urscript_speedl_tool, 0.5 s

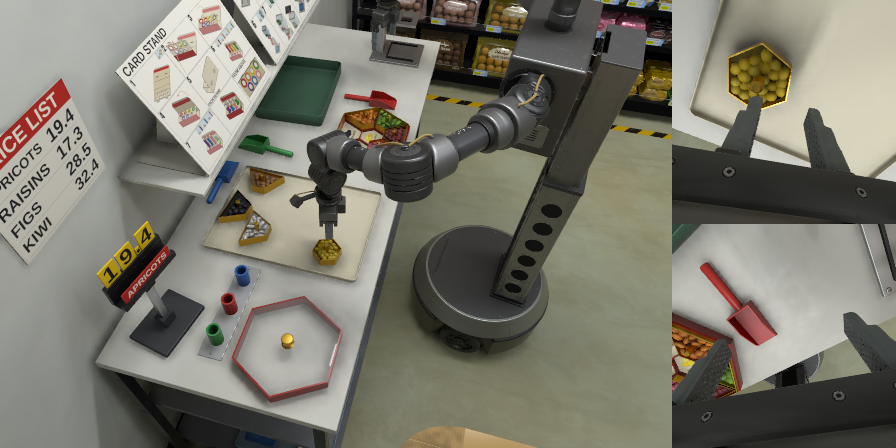R 164 982 1630, 0 100 0, 56 0 83, 110. L -24 1093 870, 1 100 1, 0 -1 100, 42. Base. Camera 1186, 0 78 63, 100 1 0

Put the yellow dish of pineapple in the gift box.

speedl(in_tool([0.000, 0.000, 0.000, 0.00, 0.00, 0.00]), a=5) # right
rq_move(0) # right
speedl(in_tool([0.011, -0.048, 0.075, 0.00, 0.00, 0.00]), a=5) # left
rq_move(158) # left
set_base([0.000, 0.000, 0.000])
